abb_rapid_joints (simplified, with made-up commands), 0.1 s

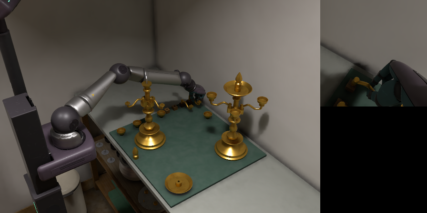R joints -21 81 -50 42 78 38 -24, 823 115 65, 0 17 -98, 100 1 0, 0, tips 15 37 124, 16 56 126, 6 44 65, -10 41 58, -22 40 53. Torso joints 772. Base. Camera -218 -1239 1258, 42 69 -59, 85 -53 -3
MoveAbsJ [-21.5,81.4,-49.7,42.2,77.6,38.4,-23.5], v10, fine, tool0;
g_MoveTo 0.0;
Set_thumb [15.3,37.0,124.3];
Set_index [16.1,56.3,125.9];
Set_middle [6.5,44.3,64.8];
Set_ring [-9.7,41.4,57.8];
Set_little [-21.6,40.4,52.8];
Set_torso [771.7];
Set_base [0.0,0.0,0.0];

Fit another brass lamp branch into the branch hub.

MoveAbsJ [-22.1,80.2,-52.0,42.8,78.6,40.4,-23.1], v100, fine, tool0;
Set_thumb [16.0,45.5,121.4];
Set_index [17.1,48.9,123.7];
Set_middle [6.4,44.2,64.6];
Set_ring [-9.9,40.9,58.0];
Set_little [-21.2,40.4,52.7];
Set_torso [772.6];
Set_base [0.0,0.2,0.0];
